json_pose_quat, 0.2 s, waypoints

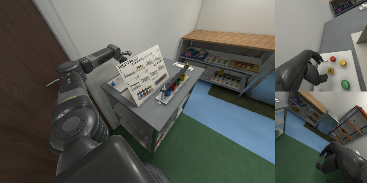R 473 -369 324, 1 0 -100, 100 0 1, 12, tips 14 28 125, 15 66 126, 6 43 74, -10 41 66, -22 39 60. L 458 710 101, 1 -3 -100, -78 -62 1, 43, tips 15 -18 124, 23 -76 125, 6 -76 125, -10 -40 66, -21 -39 59. Base. Head 50 41. Camera 95 66 520, 42 58 -70, 76 -64 -8
{"right": {"position": [0.473, -0.369, 0.324], "rotation": [0.001, 0.707, 0.707, 0.002], "gripper": 0.012, "thumb": [0.014, 0.028, 0.125], "index": [0.015, 0.066, 0.126], "middle": [0.006, 0.043, 0.074], "ring": [-0.010, 0.041, 0.066], "little": [-0.022, 0.039, 0.060]}, "left": {"position": [0.458, 0.710, 0.101], "rotation": [0.010, 0.901, -0.434, 0.011], "gripper": 0.043, "thumb": [0.015, -0.018, 0.124], "index": [0.023, -0.076, 0.125], "middle": [0.006, -0.076, 0.125], "ring": [-0.010, -0.040, 0.066], "little": [-0.021, -0.039, 0.059]}, "base": [0.000, 0.000, 0.000], "head": [0.874, 0.712]}

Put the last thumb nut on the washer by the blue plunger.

{"right": {"position": [0.474, -0.370, 0.323], "thumb": [0.015, 0.028, 0.125], "little": [-0.021, 0.039, 0.059]}, "left": {"position": [0.461, 0.708, 0.047], "rotation": [0.002, 0.898, -0.439, 0.000], "middle": [0.006, -0.075, 0.125], "ring": [-0.010, -0.040, 0.065]}, "head": [0.872, 0.712]}
